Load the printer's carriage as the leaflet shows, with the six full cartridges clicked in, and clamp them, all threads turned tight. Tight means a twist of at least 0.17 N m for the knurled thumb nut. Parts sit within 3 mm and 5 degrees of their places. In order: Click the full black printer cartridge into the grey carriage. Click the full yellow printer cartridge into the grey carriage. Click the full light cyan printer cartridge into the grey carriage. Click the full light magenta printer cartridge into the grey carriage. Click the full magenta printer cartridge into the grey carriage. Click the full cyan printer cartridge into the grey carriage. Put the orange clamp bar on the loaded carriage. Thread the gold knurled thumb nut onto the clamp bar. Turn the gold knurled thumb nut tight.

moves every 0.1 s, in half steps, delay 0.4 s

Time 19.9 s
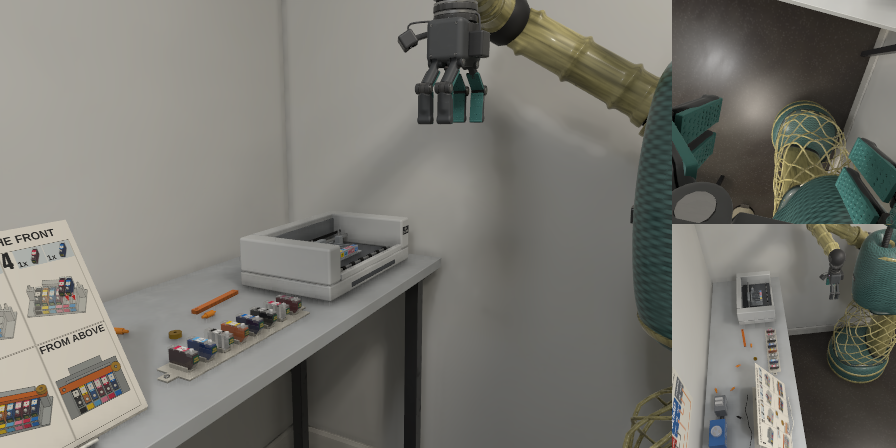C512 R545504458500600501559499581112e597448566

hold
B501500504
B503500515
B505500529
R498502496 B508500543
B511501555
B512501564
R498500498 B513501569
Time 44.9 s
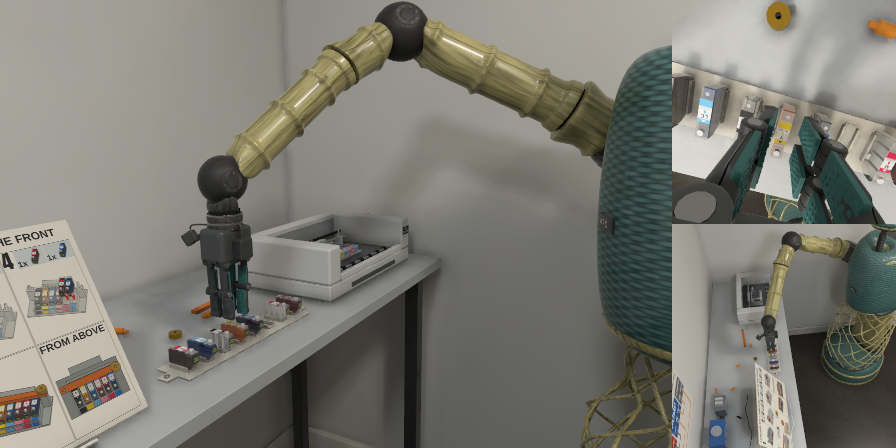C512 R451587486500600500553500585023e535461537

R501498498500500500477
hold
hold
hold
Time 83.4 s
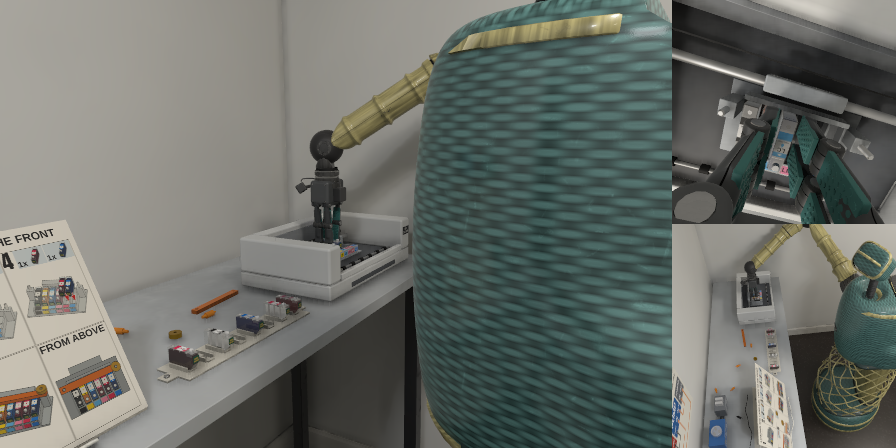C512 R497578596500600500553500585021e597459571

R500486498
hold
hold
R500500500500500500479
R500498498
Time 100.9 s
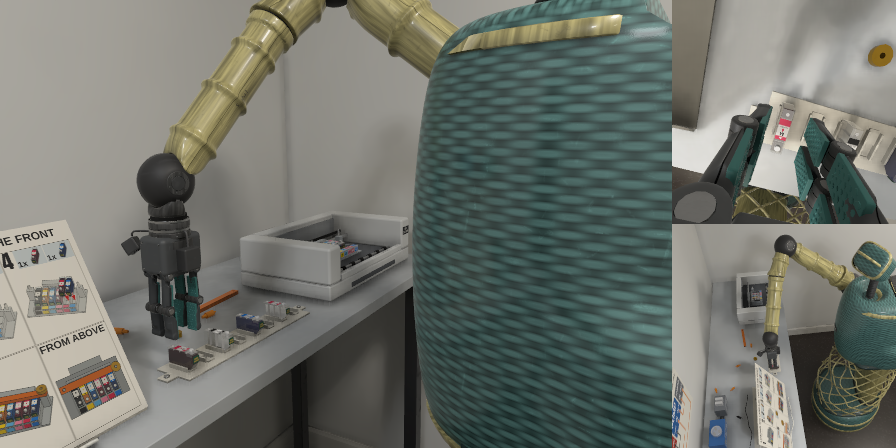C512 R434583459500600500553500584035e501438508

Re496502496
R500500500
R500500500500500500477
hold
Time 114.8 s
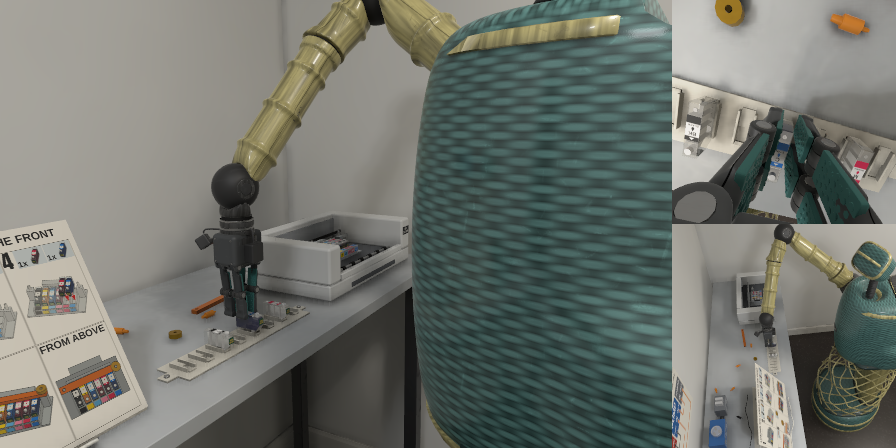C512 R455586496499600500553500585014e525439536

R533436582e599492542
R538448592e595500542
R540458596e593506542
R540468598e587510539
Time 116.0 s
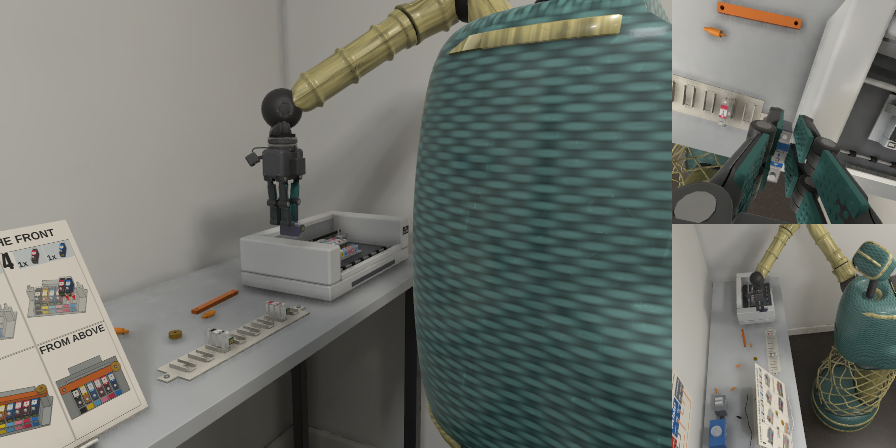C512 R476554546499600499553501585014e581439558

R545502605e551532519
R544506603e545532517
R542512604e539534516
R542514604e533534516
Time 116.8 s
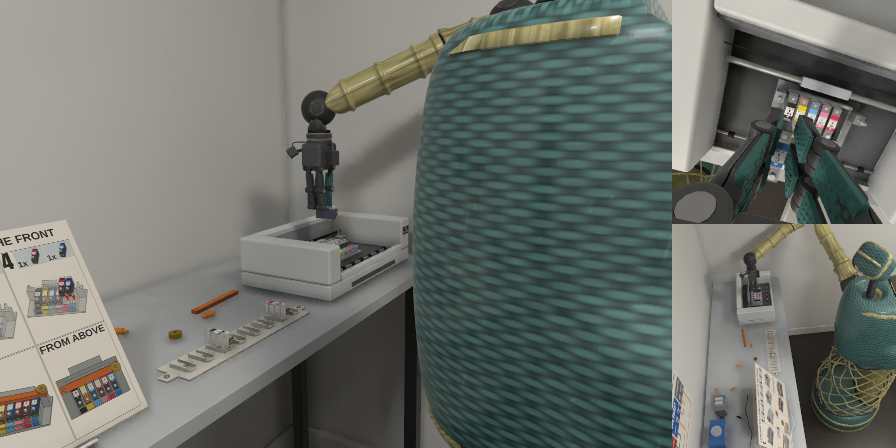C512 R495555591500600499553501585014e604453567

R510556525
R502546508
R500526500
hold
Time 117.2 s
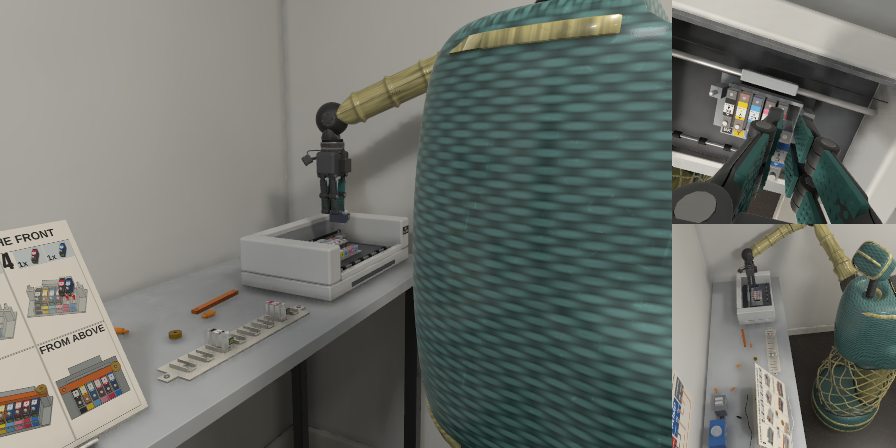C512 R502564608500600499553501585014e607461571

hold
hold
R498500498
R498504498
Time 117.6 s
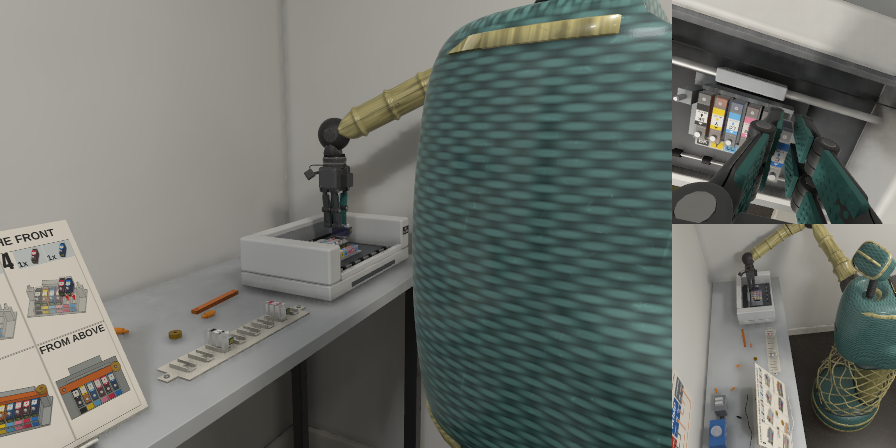C512 R502570609500600500553500585014e606463572

R498508498
R498510498
R498510498
R500510498
R500510498
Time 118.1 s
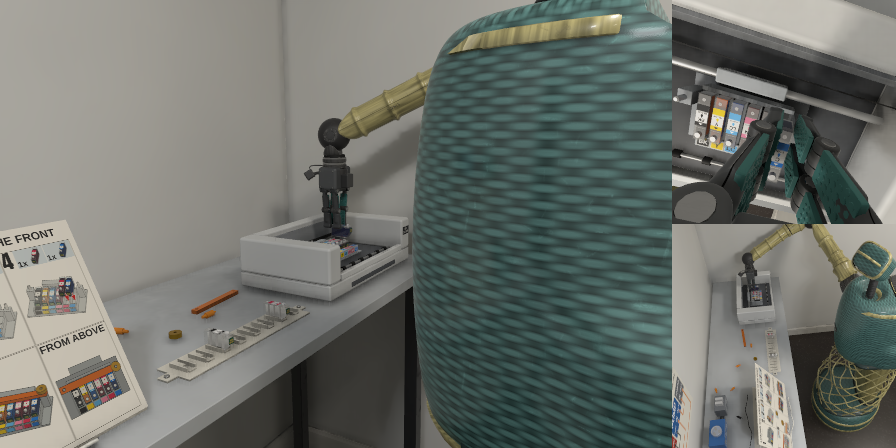C512 R502571609500600500553500585014e605464573

R500510498
R500508498
R500510498
R500510498
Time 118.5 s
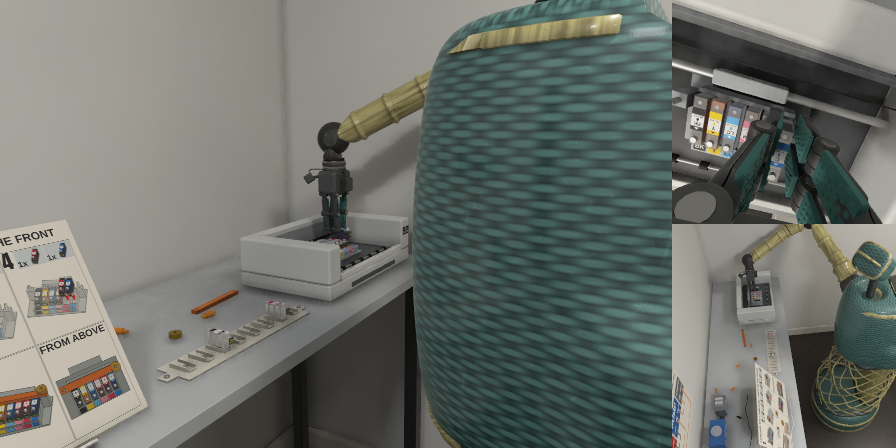C512 R502574609500600500553500585014e605465573

R500510498
R500512498
R500512498
hold
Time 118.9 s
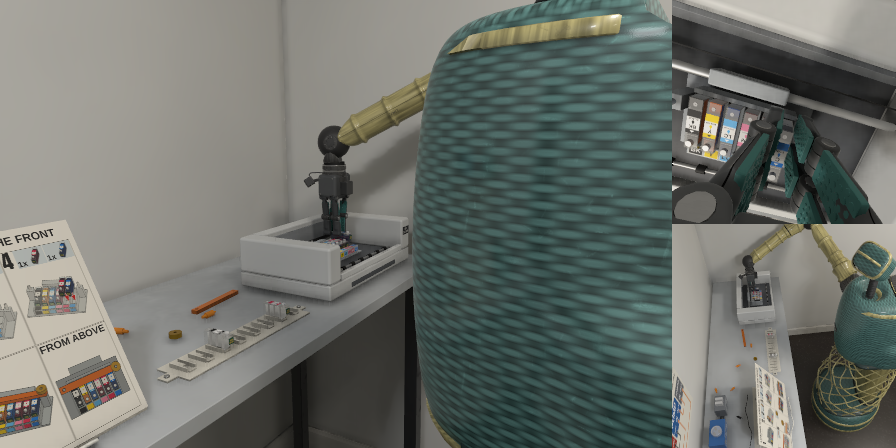C512 R502576609500600500553500585014e604465573

R500500500
hold
hold
hold
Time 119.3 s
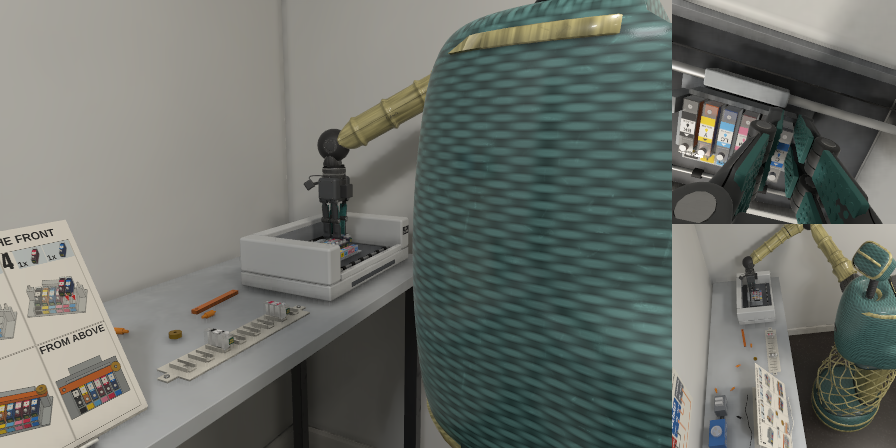C512 R502578609500600500553500585014e603466574

hold
hold
R500500498500500500510
R500500498500500500507
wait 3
R500494500
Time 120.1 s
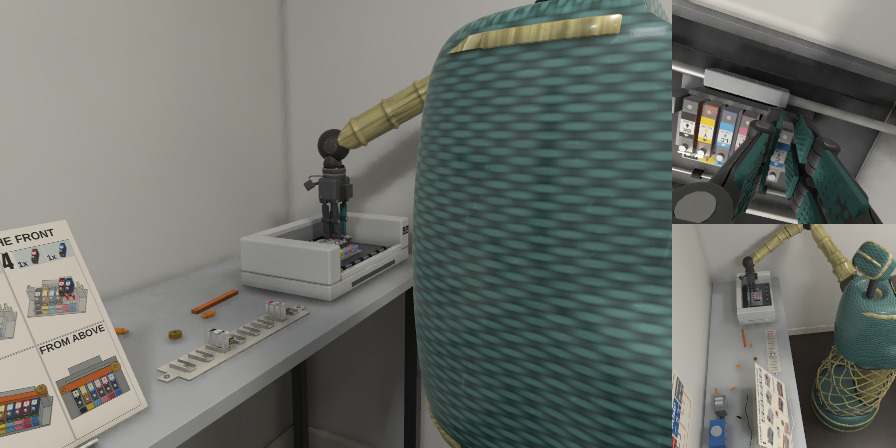C512 R502577608500600500553500585024e604466574

R500482500
R500478498
hold
R500496498
R498498500500500500479
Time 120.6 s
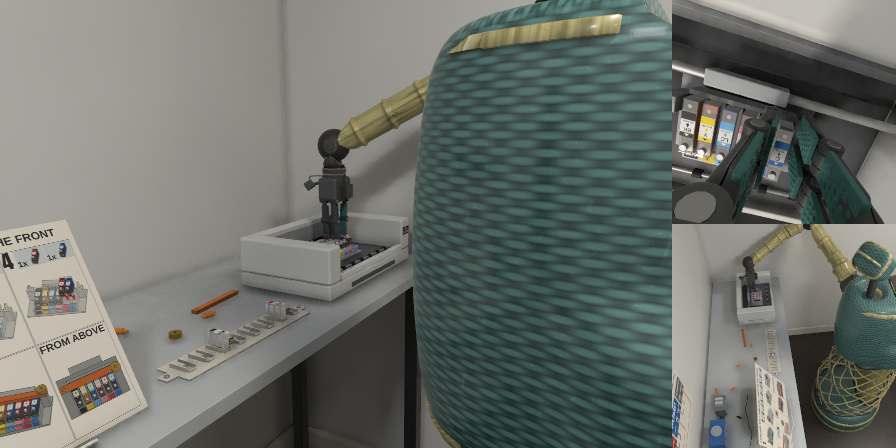C512 R502577609500600500553500585021e604466573

hold
R500498498
hold
R502500498
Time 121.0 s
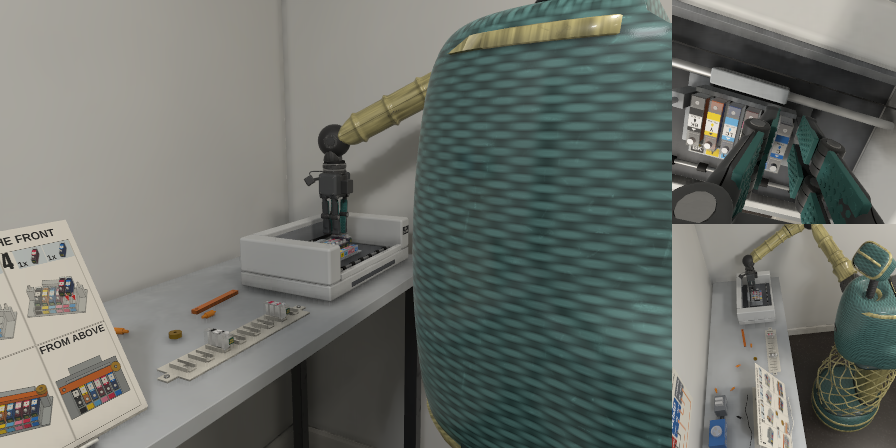C512 R502574609500600500553500585021e605465573

R510502493
R513504489
R509508491
R504512496
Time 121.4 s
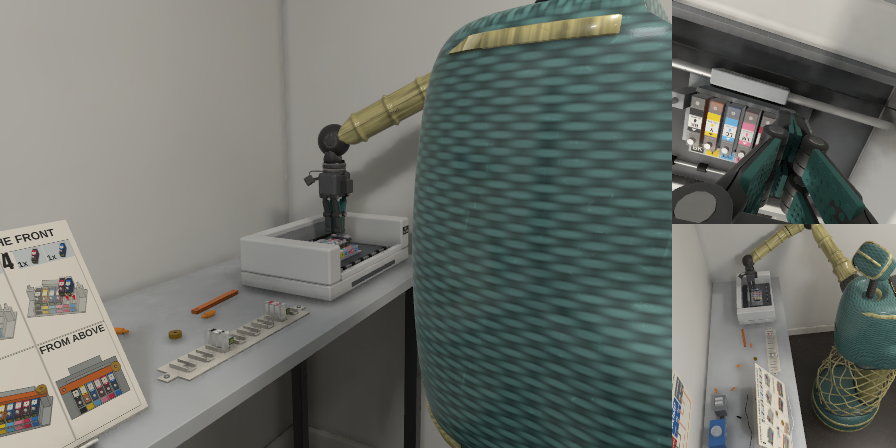C512 R502574609500600500553500585000e605465573

R500516498
R500516498
R500520498
R500524500
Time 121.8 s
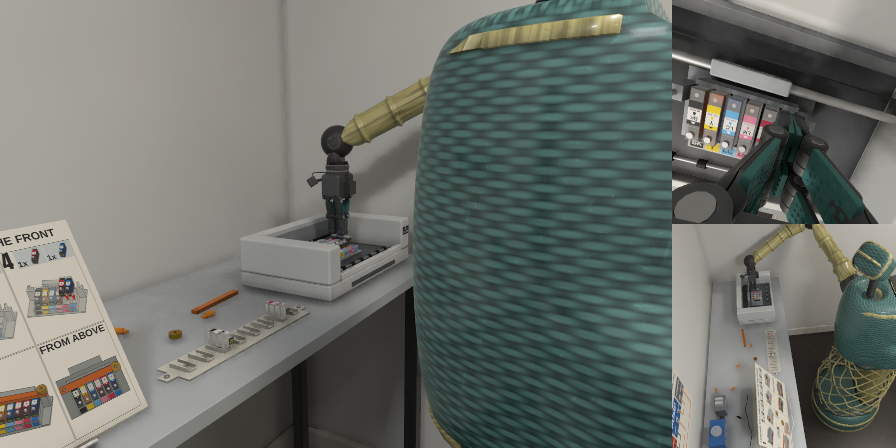C512 R504576607500600500553500585000e607466573

R500522500500500500500
hold
hold
R500492500
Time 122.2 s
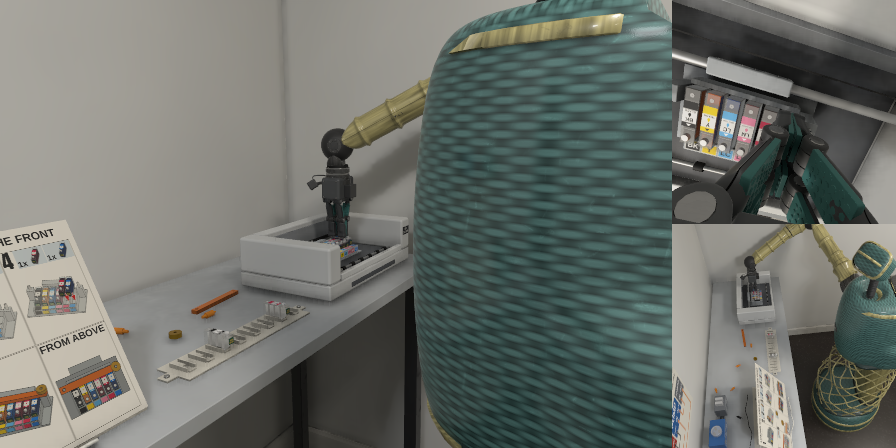C512 R504578607500600500553500585000e606467574

R500468498
R491442489500506500500
R478430475500514500511e493462484
R455438455500524500500e469450482
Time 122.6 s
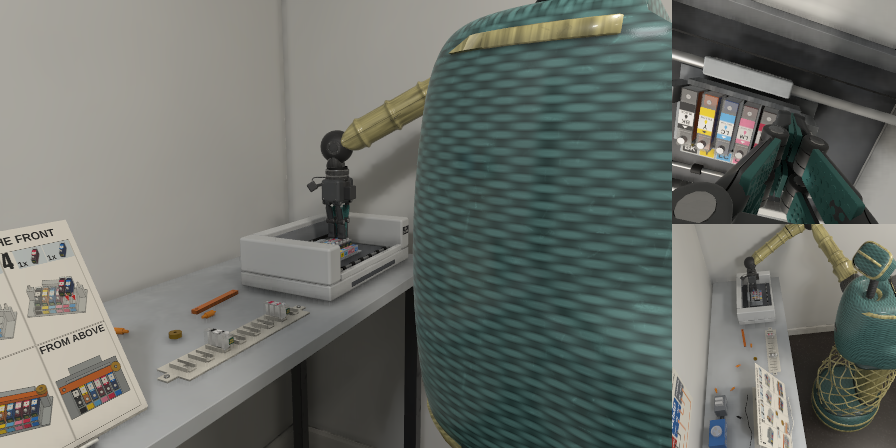C512 R504578607500600500553500585000e606467574

R436452436500530500517e447448481
R427466426500536500500e433450480
R427476426500538500509e429454478
R432482430498538500500e426458476
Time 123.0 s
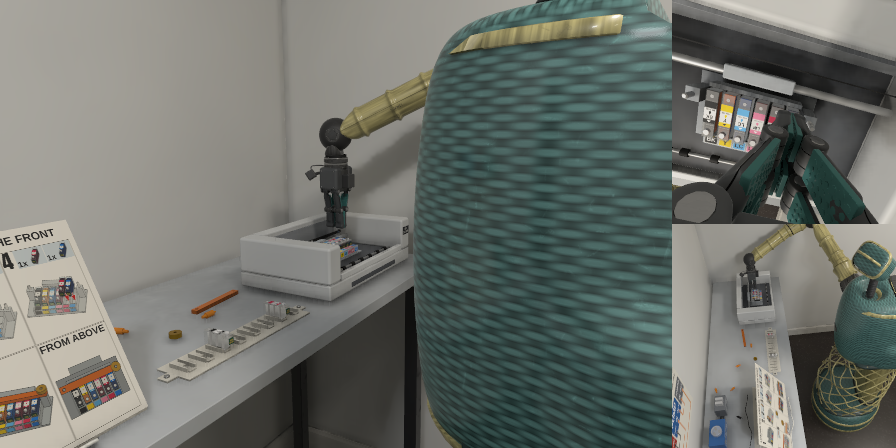C512 R501567604500600500559500581011e605459571

R432486430498538500509
R432490432500538500500
R434492432500538500508
R436496434498538502500e428470470
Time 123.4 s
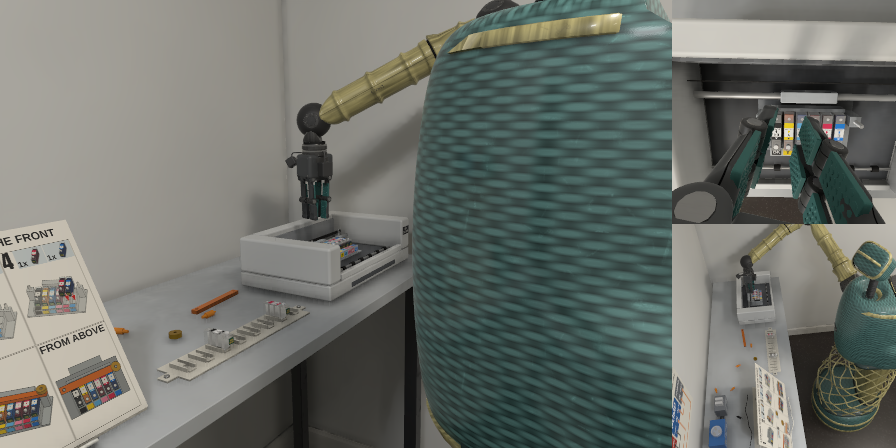C512 R486560589500600501579499562030e590449566

R438498436498538502508e428470466
R436500436500536500500e426474465
R436502436500536500500e424478463
R436504436498538502500e423480461
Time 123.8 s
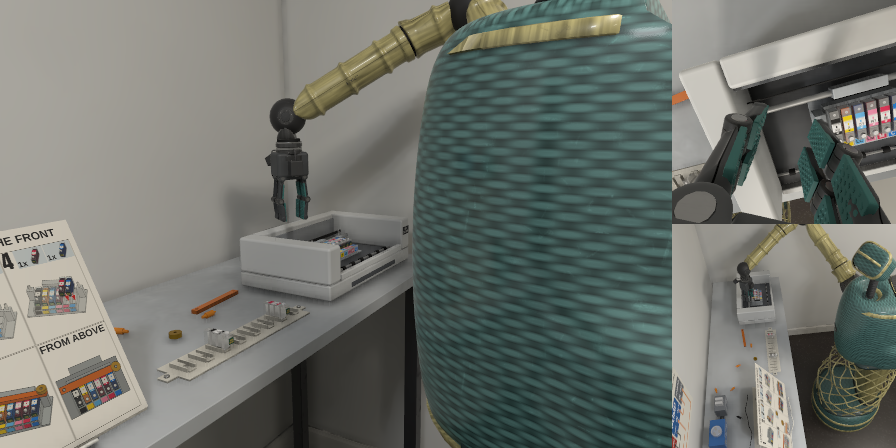C512 R471558574501600501593499537047e573441559

R436508434498538502500
R434514432500538500500
R432518430500538500500e415492451
R429526428500538502500e411496447
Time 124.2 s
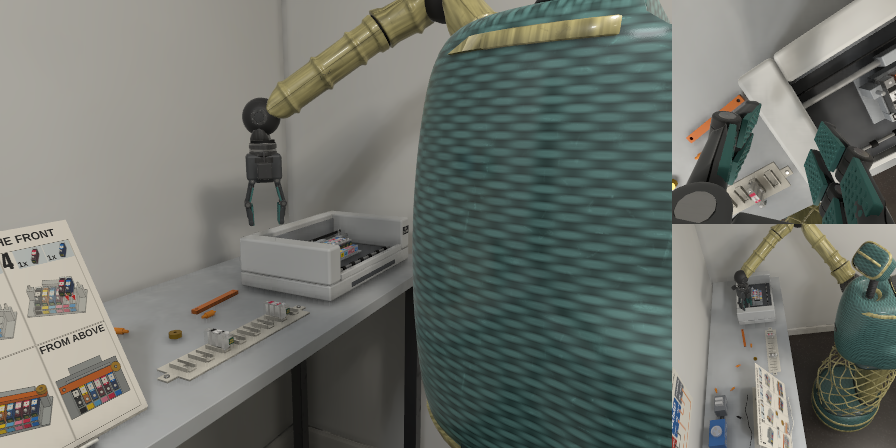C512 R457558561501600501600499509056e556436551

R432538430500536502500e411504449
R440552442500532502500e415514457
R455562455498528500500e426524466
R476558475498518500500
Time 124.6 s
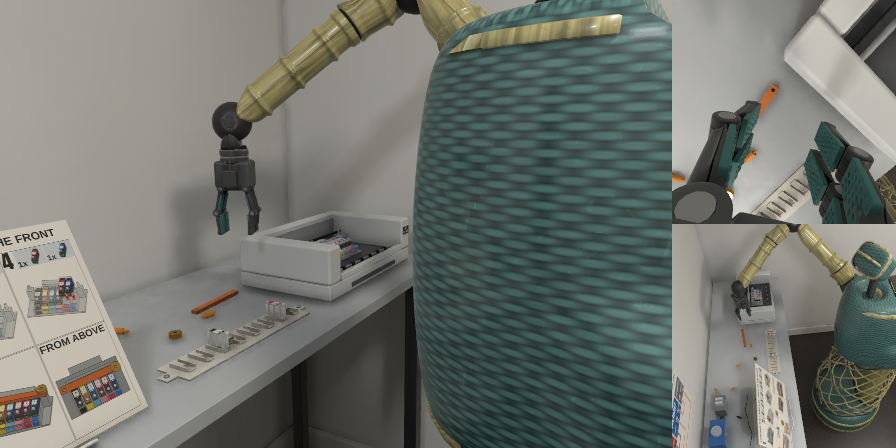C512 R443562546501600501598499480056e537434540

R491546491500508502500
R500524500500504502500
hold
hold
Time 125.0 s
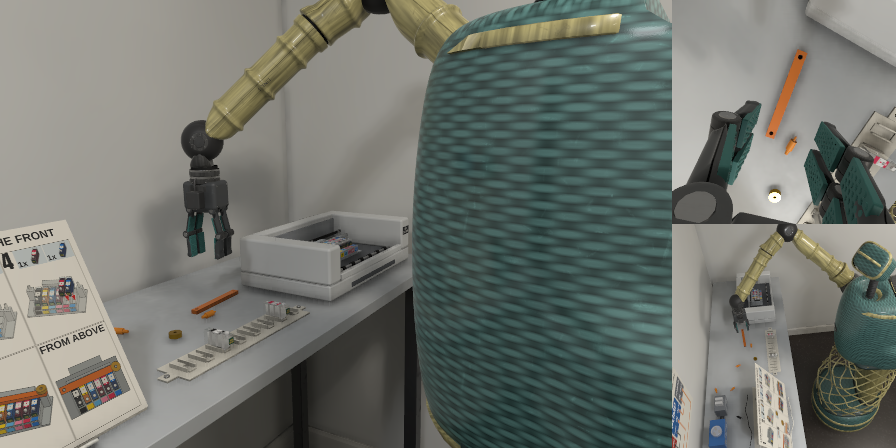C512 R431573534501600500591499458056e521438533

hold
R502518504500498500491
R505538510500498500478
R507556516e483526509
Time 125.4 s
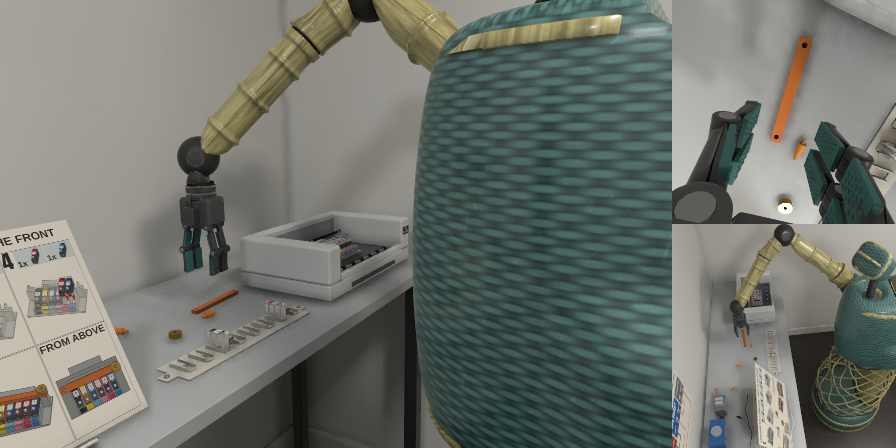C512 R431578534500600500589500455056e520440533

R507560516500500502487
R507554510
R504544506
R502538504500500500497
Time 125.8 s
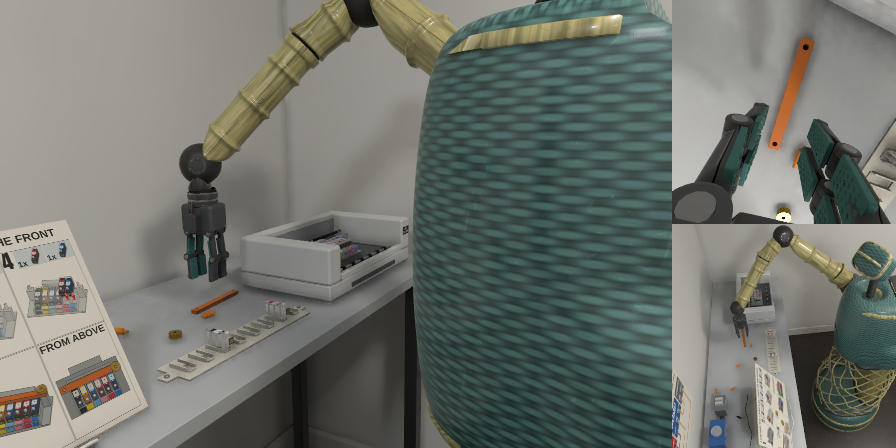C512 R431585536501600500590499456034e518444535

R500532500
R500520498
hold
hold
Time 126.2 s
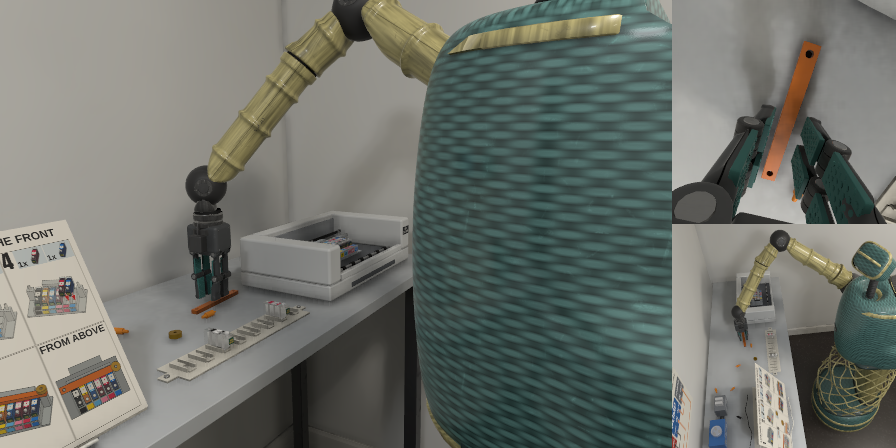C512 R432595538500600500590500456026e514450537

hold
R500500500500500500474
hold
hold
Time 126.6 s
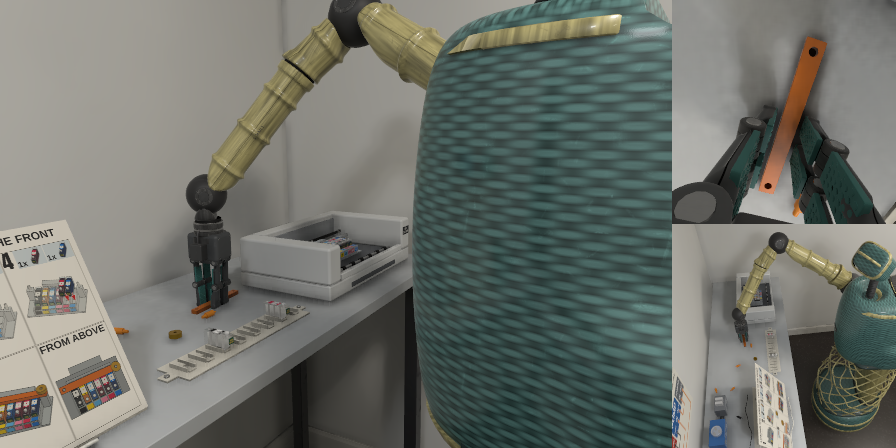C512 R432598538500600500590500456026e513451537

hold
hold
hold
R500478500e505482492
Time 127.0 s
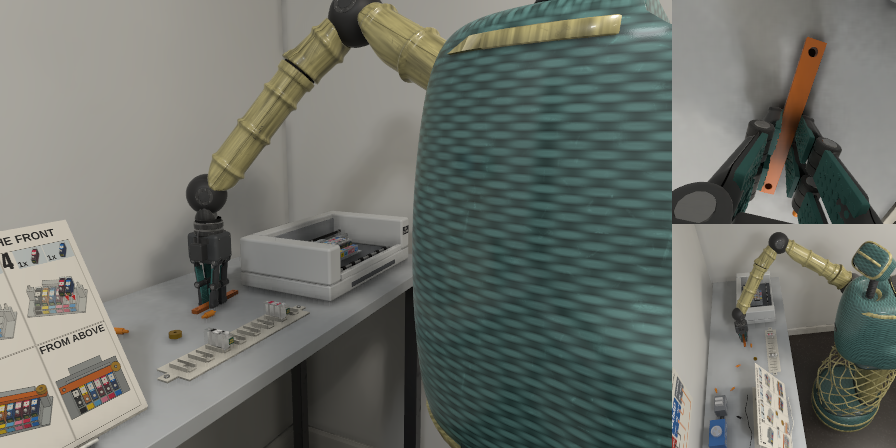C512 R432598538500600500590500456015e513451537

R500454500
R502426500
R504410502500502500500e542452493
R508400507e550446491
R513398511500502500500e556448495
R521398519e562452500
